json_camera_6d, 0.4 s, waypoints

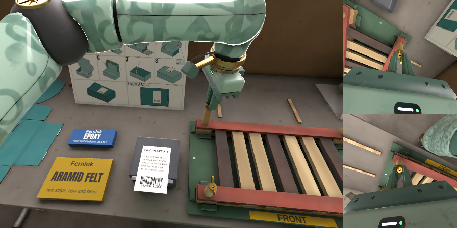R 496 177 313, 0 61 79, -86 41 -31, 13. L 109 -29 434, -2 62 79, -19 -78 60, 13. Base. Head 5 52. Camera 1292, 0 -62 -79
{"right": {"position": [0.496, 0.177, 0.313], "rotation": [0.518, 0.678, -0.521, -0.855, 0.411, -0.315], "gripper": 0.013}, "left": {"position": [0.109, -0.029, 0.434], "rotation": [-0.982, 0.139, -0.131, -0.190, -0.776, 0.602], "gripper": 0.013}, "base": [0.000, 0.000, 0.000], "head": [0.087, 0.908]}

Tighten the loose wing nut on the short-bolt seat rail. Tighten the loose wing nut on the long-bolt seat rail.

{"right": {"position": [0.496, 0.178, 0.313], "rotation": [-0.431, 0.716, -0.549, -0.902, -0.343, 0.261], "gripper": 0.000}, "left": {"position": [0.109, -0.028, 0.433], "rotation": [-0.697, -0.574, 0.430, 0.717, -0.544, 0.436], "gripper": 0.000}, "base": [0.000, 0.000, 0.000], "head": [0.087, 0.908]}
